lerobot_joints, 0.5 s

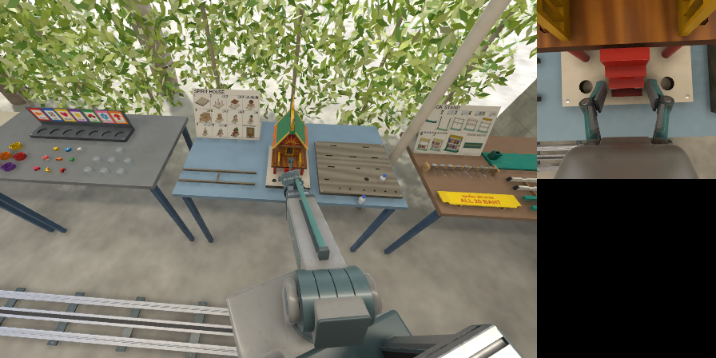R joints 16 66 27 27 -11 -29 16, 628 -190 30, 55 -26 -79, -41 -91 1, 64. Torso joints 707. Base. Camera 25 144 909, 58 -21 -79, -34 -94 0
{"j1.pos": 16.1, "j2.pos": 66.3, "j3.pos": 26.8, "j4.pos": 26.8, "j5.pos": -11.2, "j6.pos": -29.3, "j7.pos": 16.1, "grip.pos": 67, "t1.pos": 706.6, "forward.pos": 0.0, "left.pos": 0.0, "turn_left.pos": 0.0}

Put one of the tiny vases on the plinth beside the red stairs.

{"j1.pos": 18.6, "j2.pos": 74.1, "j3.pos": 16.1, "j4.pos": 16.1, "j5.pos": -6.5, "j6.pos": -37.8, "j7.pos": 9.5, "grip.pos": 50, "t1.pos": 706.6, "forward.pos": 0.1, "left.pos": 0.3, "turn_left.pos": 0.0}
